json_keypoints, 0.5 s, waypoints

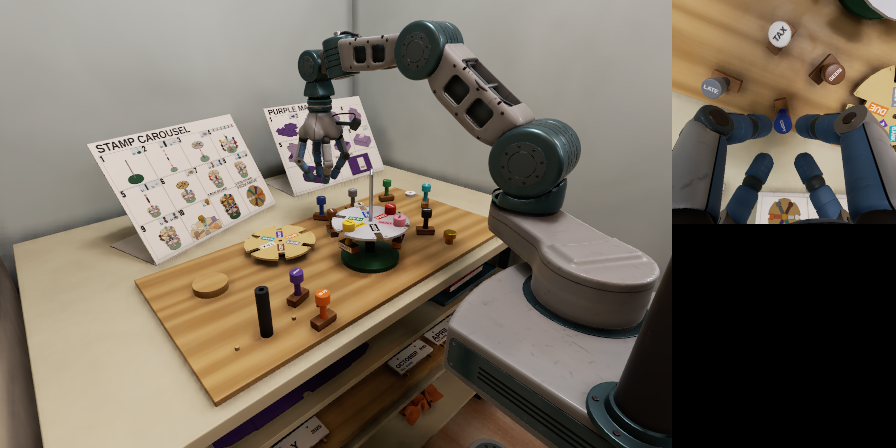R 695 11 145, -1 0 -100, 35 94 0, 38, tips 0 -29 158, 28 0 157, 0 28 158, -29 0 158. Base. Camera -85 543 452, 73 -53 -43, -60 -80 -2
{"arm": {"points": [696.0, 10.6, 264.6, 684.5, -16.5, 144.7, 705.0, 37.9, 144.6], "thumb": [0.0, -28.6, 157.5], "index": [28.3, 0.0, 157.2], "middle": [0.0, 28.5, 157.5], "ring": [-28.8, 0.0, 157.6]}, "base": [0.0, 0.0, 0.000]}

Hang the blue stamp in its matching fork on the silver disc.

{"arm": {"points": [703.3, 14.0, 238.3, 693.2, -13.1, 118.3, 714.0, 41.0, 118.3], "thumb": [0.0, -28.6, 157.6], "index": [29.0, 0.0, 157.1], "middle": [0.0, 28.3, 157.6], "ring": [-28.7, 0.0, 157.6]}}
